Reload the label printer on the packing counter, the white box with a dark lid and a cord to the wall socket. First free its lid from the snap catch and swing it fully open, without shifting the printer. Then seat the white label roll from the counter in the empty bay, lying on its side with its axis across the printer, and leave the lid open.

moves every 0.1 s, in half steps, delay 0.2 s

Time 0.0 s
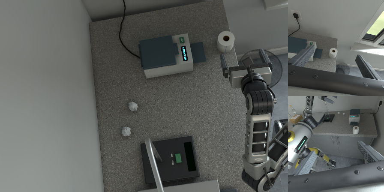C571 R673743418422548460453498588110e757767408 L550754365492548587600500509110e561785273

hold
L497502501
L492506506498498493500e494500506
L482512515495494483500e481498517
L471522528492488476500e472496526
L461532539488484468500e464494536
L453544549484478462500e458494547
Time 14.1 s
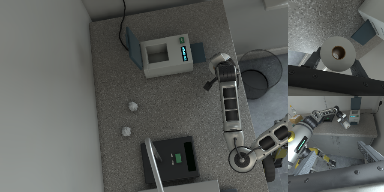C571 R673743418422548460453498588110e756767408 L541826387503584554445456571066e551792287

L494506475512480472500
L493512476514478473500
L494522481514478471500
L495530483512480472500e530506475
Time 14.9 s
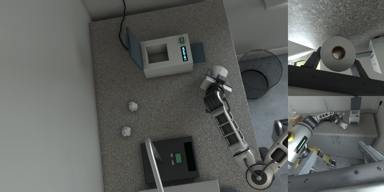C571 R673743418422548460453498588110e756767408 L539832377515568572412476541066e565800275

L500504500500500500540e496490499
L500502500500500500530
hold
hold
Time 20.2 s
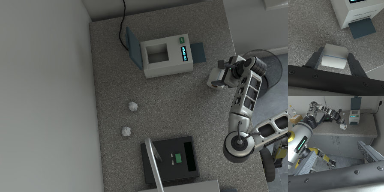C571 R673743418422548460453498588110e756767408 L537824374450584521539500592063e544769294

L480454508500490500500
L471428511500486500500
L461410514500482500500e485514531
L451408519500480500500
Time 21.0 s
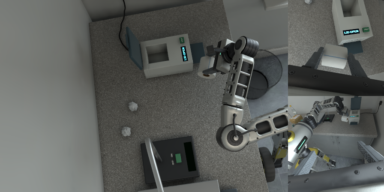C571 R673743418422548460453498588110e756767408 L524800379448585512522500597063e540771303

L401488539499478502500
L399498539501478503500
L399500539501480503500
L401502539501480503500
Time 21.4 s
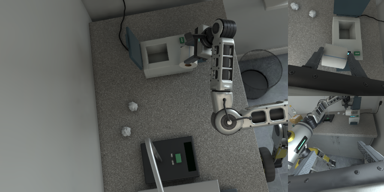C571 R673743418422548460453498588110e756767408 L505793386447585502505501600063e537771317

L406506539501482503500
L424512528501486504500
L446516519
L473510510499498502500
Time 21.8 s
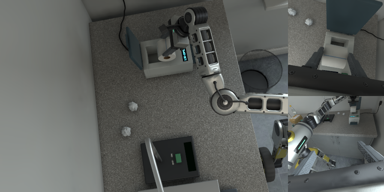C571 R673743418422548460453498588110e756767408 L484794395447585494490500599063e536772334

L490502503499500502500
L497498501
hold
L500504500
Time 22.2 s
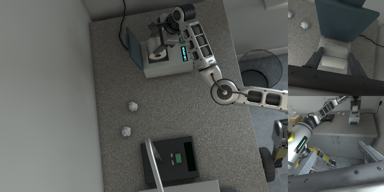C571 R673743418422548460453498588110e756767408 L477796397447584492487500599063e537772340

L500520500
L498540499
L498554499
L500560500
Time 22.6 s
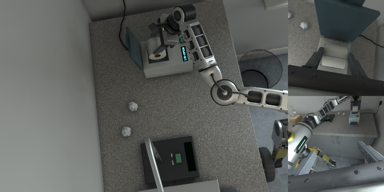C571 R673743418422548460453498588110e756767408 L477798397446584493487500599063e537772339

L500558500
L499548497
L499530497
L500512500
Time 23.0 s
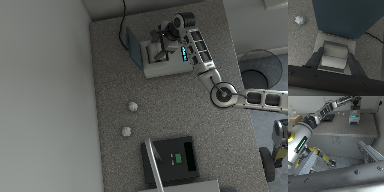C571 R673743418422548460453498588110e756767408 L477810397446584492487500599063e536775337

L502502501
hold
hold
L500500500500500500510
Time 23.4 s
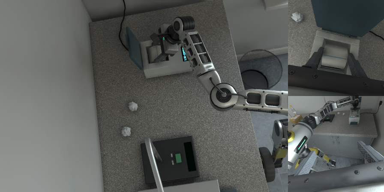C571 R673743418422548460453498588110e756767408 L476815397446584493487500599063e536776336

L500500500500500500509
hold
hold
L502496501
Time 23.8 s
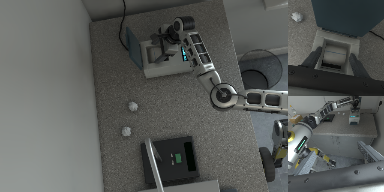C571 R673743418422548460453498588110e756767408 L476815397446584493487500599072e536776336

L506480502
L510462501500500500528
L524444504e498484499
L540432506499500502500
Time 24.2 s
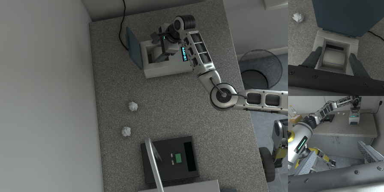C571 R673743418422548460453498588110e756767408 L477812397446584493487500599072e536775336

L559434508501500504500
L571444510500500506500
L574450512498500506500
L573454511498498506500
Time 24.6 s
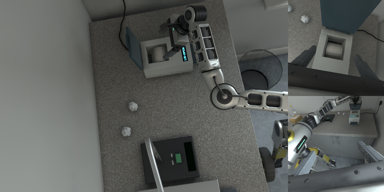C571 R673743418422548460453498588110e757767408 L487798399444583493487500599100e536772336

L561462509499498504500
L542474507499500504500
L522488504
L508496501
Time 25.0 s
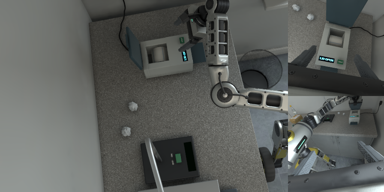C571 R673743418422548460453498588110e756767408 L501789401441580492487500599100e536772338

hold
hold
hold
hold
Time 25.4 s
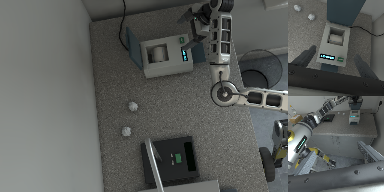C571 R673743418422548460453498588110e757767408 L503788401440580492487500599100e537771338

hold
hold
hold
hold
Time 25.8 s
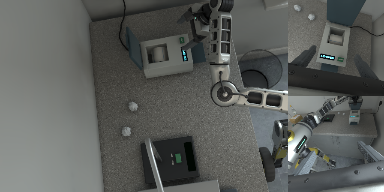C571 R673743418422548460453498588110e757767408 L503788401440580492487500599100e537771338

hold
hold
hold
hold
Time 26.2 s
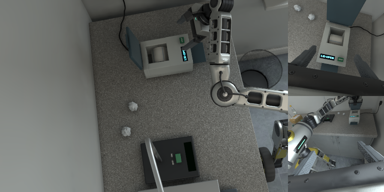C571 R673743418422548460453498588110e757767408 L503788401440580492487500599100e537771338

done
